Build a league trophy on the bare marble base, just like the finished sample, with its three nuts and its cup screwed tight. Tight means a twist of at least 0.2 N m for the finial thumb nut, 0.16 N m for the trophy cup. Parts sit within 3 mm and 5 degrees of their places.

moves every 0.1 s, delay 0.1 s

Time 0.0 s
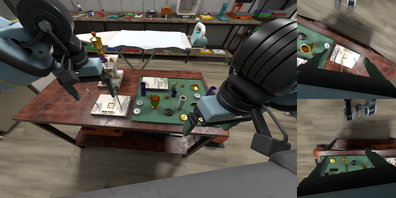C550 R542567280500600500401500486110e608547295 L453564310500600500401500486110e392542276 E492550

hold
L488500498e487493491
L469500496e471482478
L457500494e464477469
L454499494e465476465
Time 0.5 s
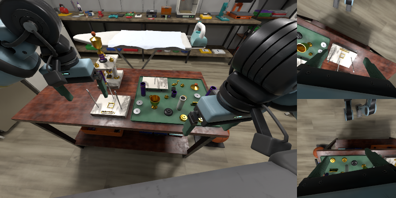C550 R542567280500600500401500486110e608547295 L441564308500600500401500486110e382536267 E492550

L455499494e468476463
L455500494e473485465
L467500495e482496476
L486500498
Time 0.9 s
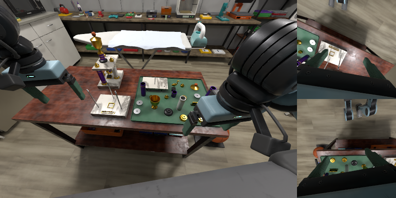C550 R542568280500600500401500486110e609547295 L424564305500600500401500486110e371529253 E492550

L498500500
hold
hold
B501502501
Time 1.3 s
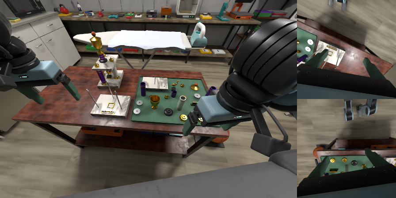C550 R542567280500600500401500486110e608547295 L423564305500600500401500486110e370529253 E492550

B504507503
B508513505
B512519508
B515525510
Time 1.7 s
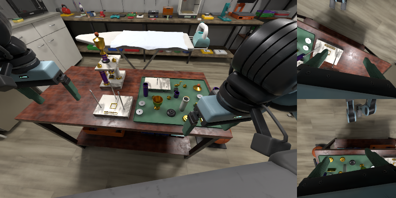C550 R541568280500600500401500486110e608547295 L423564305500600500401500486110e370529253 E492550

B517529512
B519532514
B520534515
B521535514
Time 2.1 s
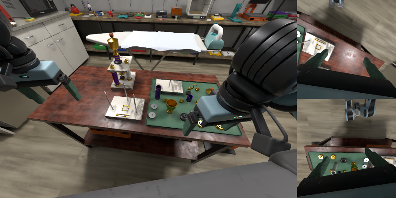C550 R542568280500600500401500486110e608547295 L423564305500600500401500486110e370529253 E492550

B520534514
B519531513
B517528512
B514524510
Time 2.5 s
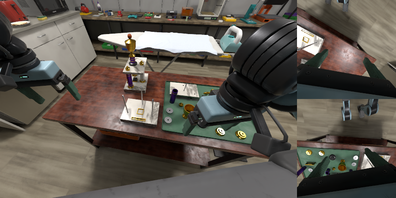C550 R542567280500600500401500486110e608547295 L423564305500600500401500486110e371529253 E492550

B511519508
B508513506
B504507503
hold
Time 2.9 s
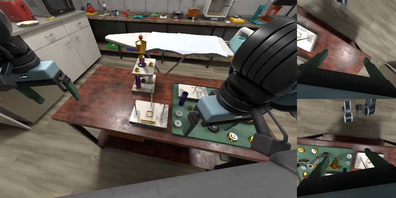C550 R542567280501600500401501486110e609547295 L423564305500600500401500486110e371529253 E492550

hold
hold
hold
hold
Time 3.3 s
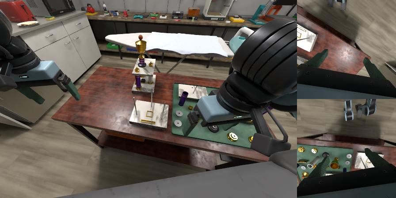C550 R542567280500600500401500486110e608547295 L423564305500600500401500486110e370529253 E492550

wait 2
E497500
E480500
E454499
E433499
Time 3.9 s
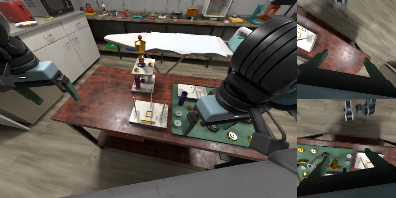C550 R539567282500600500402500482110e606547299 L420564302500600500402500482110e370529248 E490550

E432498
E452499
hold
hold
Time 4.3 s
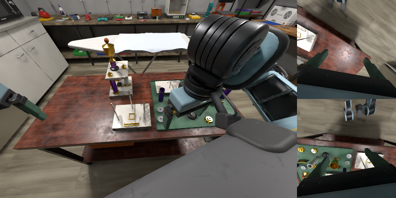C550 R525568290500600500409500457110e585547324 L404564279500600500409500458110e370529214 E475549

hold
hold
hold
hold
R509504510500500500460e522494494
